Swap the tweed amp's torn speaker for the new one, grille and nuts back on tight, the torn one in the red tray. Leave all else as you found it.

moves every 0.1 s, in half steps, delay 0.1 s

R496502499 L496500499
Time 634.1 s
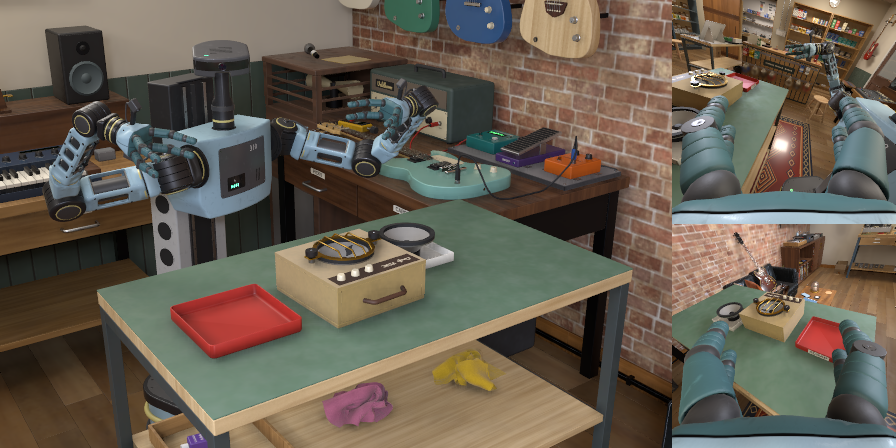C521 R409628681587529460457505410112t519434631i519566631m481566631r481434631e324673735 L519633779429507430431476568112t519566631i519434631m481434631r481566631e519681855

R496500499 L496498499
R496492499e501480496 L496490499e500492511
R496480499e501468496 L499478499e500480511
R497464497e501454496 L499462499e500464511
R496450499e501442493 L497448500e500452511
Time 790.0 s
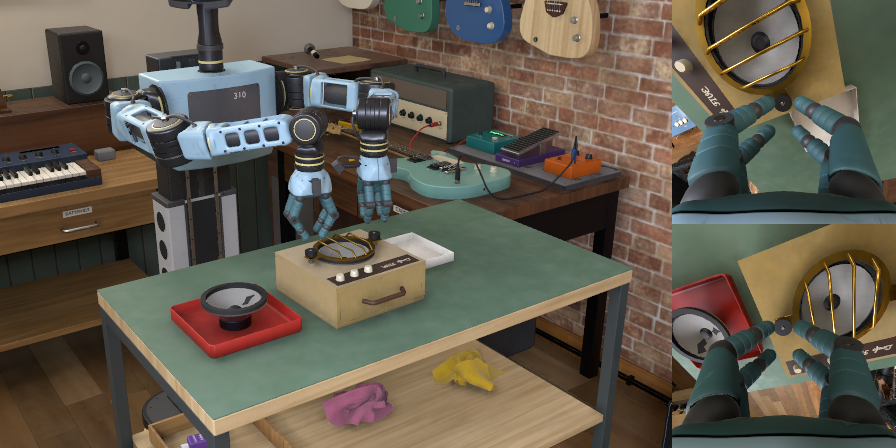C521 R485658644500600499595500533023t518481631i519519631m481519631r481481631e412616667 L519658669501600499480501598023t519520631i519481631m481480631r481519631e522612745

R419462440453458477500t500467500i500537500m500537500r500463500 L563460538451448476500t500534500i500464500m500464500r500536500
R406456430443452476500t500476499r500474499 L575454543443440476500t500523499
R400452425437450479500 L580452546437438479500
R397452422433450481500 L583452549433438481500
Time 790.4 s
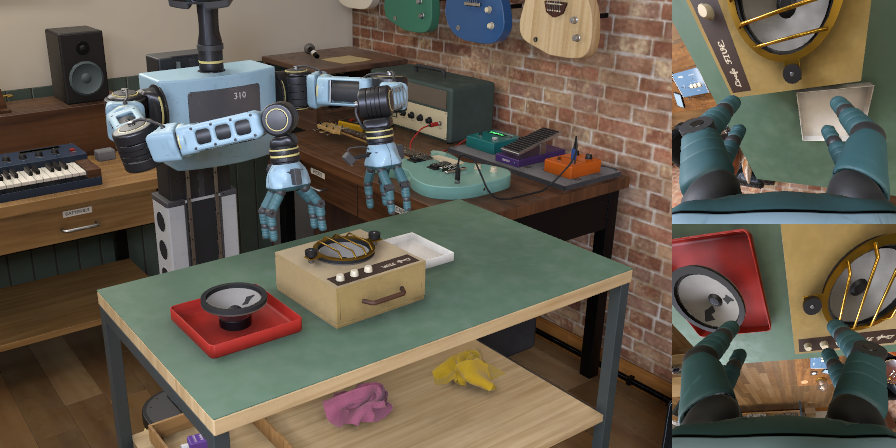C521 R475652635513597479587499550099t518442632i519557632m481557633r481443632e394616658 L528652673514597480459524588100t519559632i519443632m481442632r481557632e532611759

R397452422432452485500m500502499 L585452547429440485500
R399454421429454488500 L583452546426444488500
R403454425429458493500 L582454544426448493500
R416460434436466495500 L570460539432458496500
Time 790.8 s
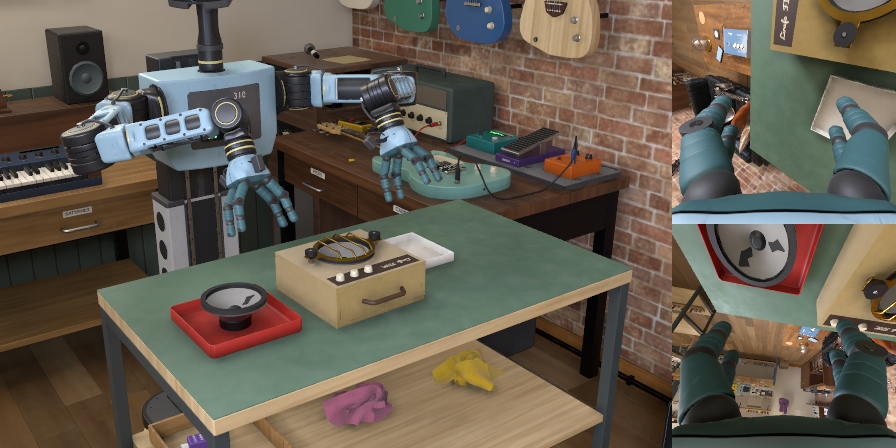C521 R459644620533580450570515570110t518437631i519563632m481563631r481438631e363617656 L543644679536580452437559551109t519563631i519437631m481437631r481562631e540613782

R432468447448474497500 L557468532443468499500
R455480466466484498500 L536480523463480498500
L519490512
R490496493492496500500
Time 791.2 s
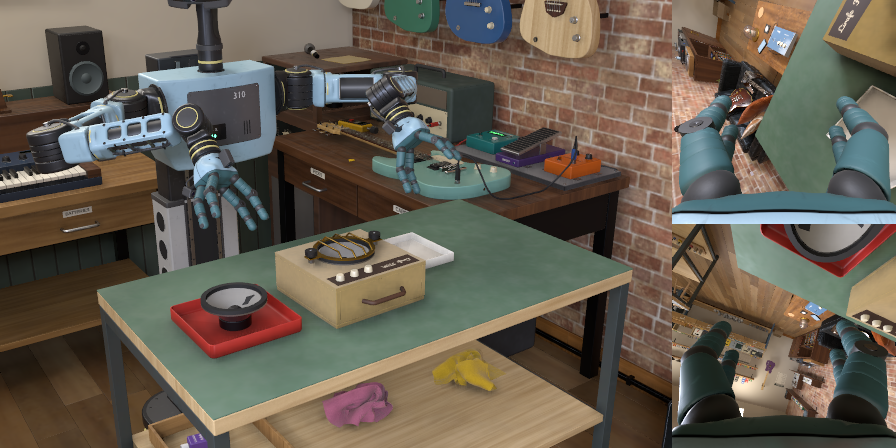C521 R449638612541565436561533573110t518437631i519563632m481563631r481438631e352617659 L552638684545565439432569523109t519563631i519437631m481437631r481562631e540615792

R496500499 L503500503497498500500
hold
hold
hold
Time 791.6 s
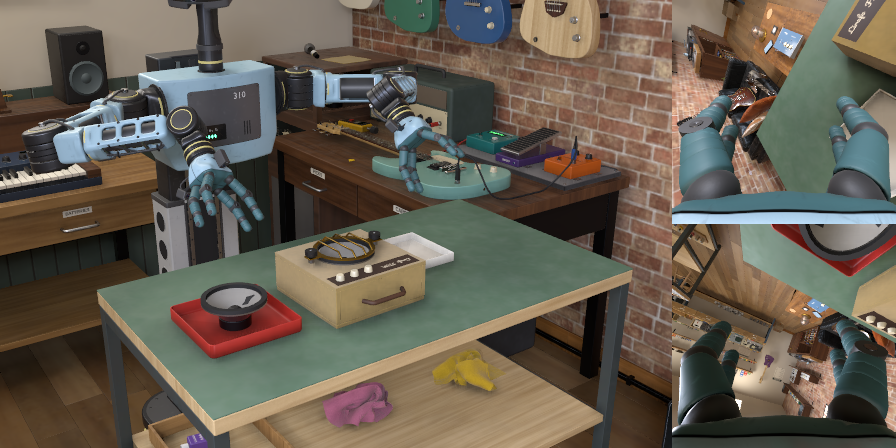C521 R448638611542563435559535572110t518437631i519563632m481563631r481437631e350617660 L553638684547563437432570519109t519563631i519437631m481437631r481562631e540615793

hold
hold
hold
hold
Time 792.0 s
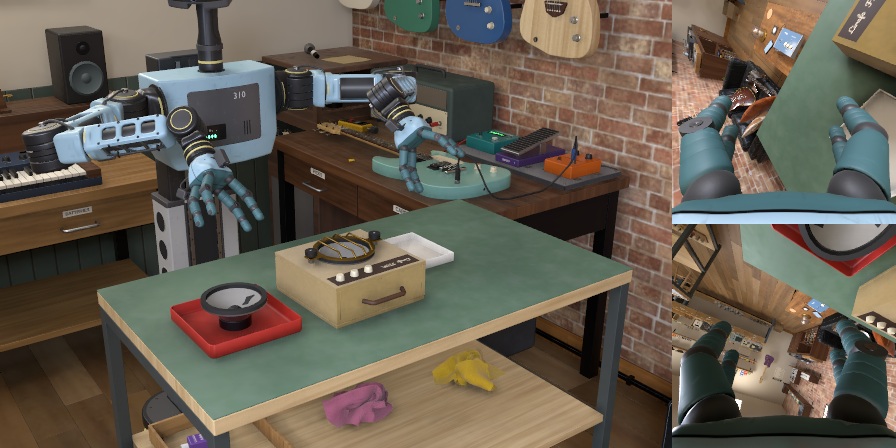C521 R448638611542563435559535572110t518437631i519563632m481563631r481437631e350617660 L553638684547563437432570519109t519563631i519437631m481437631r481562631e540615793

hold
hold
hold
hold
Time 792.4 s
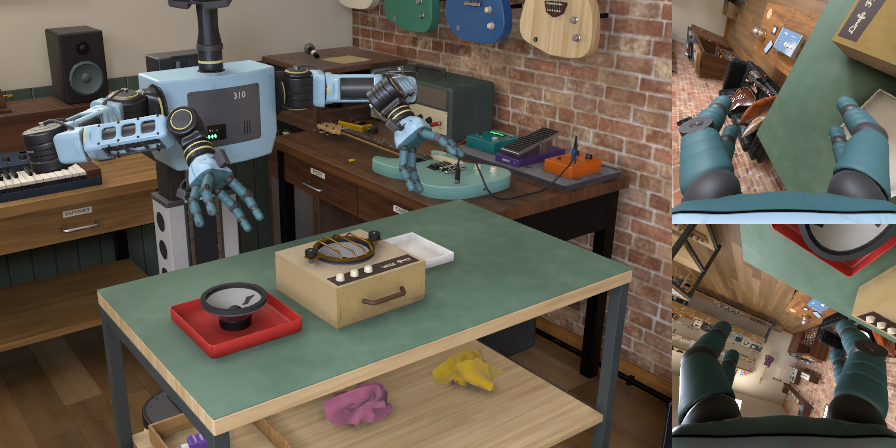C521 R448638611542563435559535572110t518437631i519563632m481563631r481437631e350617660 L553638684547563437432570519109t519563631i519437631m481437631r481562631e540615793

done
